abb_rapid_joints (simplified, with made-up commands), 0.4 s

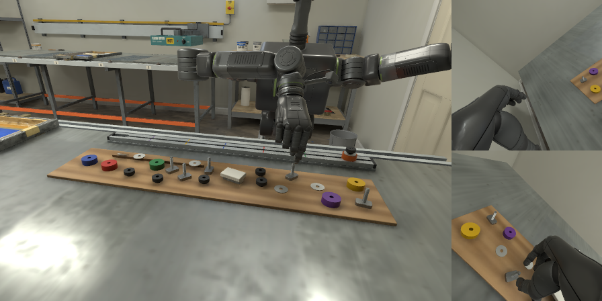R joints 111 20 -88 94 -117 78 -113, 596 4 66, 1 0 -100, 98 18 1, 13, tips 15 27 125, 15 67 126, 6 43 74, -10 40 66, -21 39 60. L joints 136 60 -69 85 86 -106 24, 504 383 333, 0 0 -100, -100 0 0, 96, tips 15 12 123, 21 -106 124, 4 -106 125, -13 -107 122, -28 -104 102. Torso joints 132. Base. Camera 1186 -51 337, -89 -17 -42, -20 98 2
T_ROB_R: MoveAbsJ [111.5,19.8,-87.9,93.8,-116.9,78.1,-113.3], v10, fine, tool0;
T_ROB_R: g_MoveTo 12.8;
T_ROB_R: Set_thumb [14.9,27.2,124.8];
T_ROB_R: Set_index [15.1,66.7,125.8];
T_ROB_R: Set_middle [6.3,43.3,74.2];
T_ROB_R: Set_ring [-9.8,40.3,66.2];
T_ROB_R: Set_little [-20.7,39.0,59.7];
T_ROB_L: MoveAbsJ [136.2,60.1,-69.0,85.3,86.1,-106.2,24.3], v10, fine, tool0;
T_ROB_L: g_MoveTo 96.0;
T_ROB_L: Set_thumb [15.1,12.0,123.1];
T_ROB_L: Set_index [21.1,-105.7,124.2];
T_ROB_L: Set_middle [4.0,-106.2,125.3];
T_ROB_L: Set_ring [-12.5,-106.9,121.5];
T_ROB_L: Set_little [-28.1,-104.4,102.2];
Set_torso [132.1];
Set_base [0.0,0.0,0.0];

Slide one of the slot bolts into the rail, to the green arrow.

T_ROB_R: MoveAbsJ [108.9,20.1,-89.6,94.6,-119.8,76.1,-111.6], v80, fine, tool0;
T_ROB_R: g_MoveTo 0.0;
T_ROB_R: Set_thumb [15.0,37.5,124.8];
T_ROB_R: Set_index [15.5,56.7,125.8];
T_ROB_R: Set_middle [6.2,44.2,74.5];
T_ROB_R: Set_ring [-9.8,39.9,65.5];
T_ROB_R: Set_little [-21.2,39.0,59.7];
Set_base [-0.1,0.1,0.0];
